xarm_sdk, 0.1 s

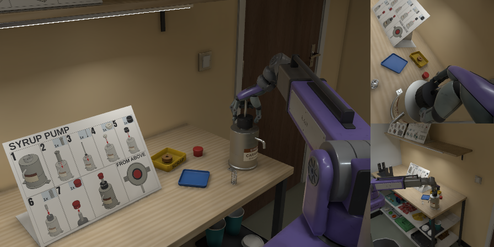R 595 -361 189, 0 -1 -100, 92 40 0, 63, tips 15 9 122, 23 87 123, 6 87 123, -9 32 78, -18 32 70. Base. Camera -157 642 697, 67 -63 -39, -69 -73 -1
arm.set_servo_cartesian([594.8, -361.1, 188.7, -179.8, 0.5, 113.3])
arm.set_gripper_position(577)
arm.move_thumb(14.9, 8.7, 122.4)
arm.move_index(23.3, 86.7, 122.9)
arm.move_middle(6.3, 87.0, 123.3)
arm.move_ring(-8.7, 31.5, 78.4)
arm.move_little(-18.1, 32.3, 70.2)
base.move(0.0, 0.0, 0.0)

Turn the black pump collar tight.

arm.set_servo_cartesian([595.0, -362.0, 189.2, -179.9, -0.2, 125.9])
arm.move_thumb(14.9, 8.3, 122.4)
arm.move_index(23.3, 87.6, 122.9)
arm.move_middle(6.3, 87.3, 123.2)
arm.move_ring(-8.6, 31.1, 77.4)
arm.move_little(-17.5, 32.0, 70.1)
